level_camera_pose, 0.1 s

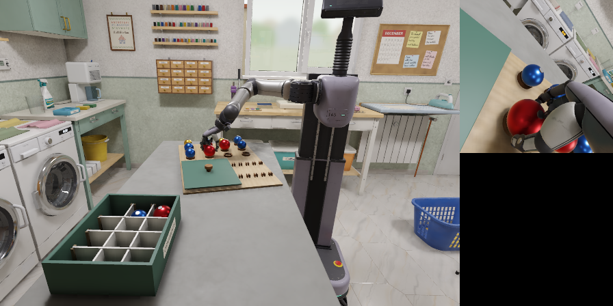R -89 386 1125, 0 100 0, -99 0 15, 34, tips 13 7 104, 13 71 105, 5 37 60, -8 34 54. Base. Camera 1315, 1 34 94, 100 -2 0
R478596531500600500401500515034t500500500i500500500m500500500r500500500 B500500500

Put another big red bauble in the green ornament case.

R478596531500600500401500515020t500505500i500495500m500500498r500501497
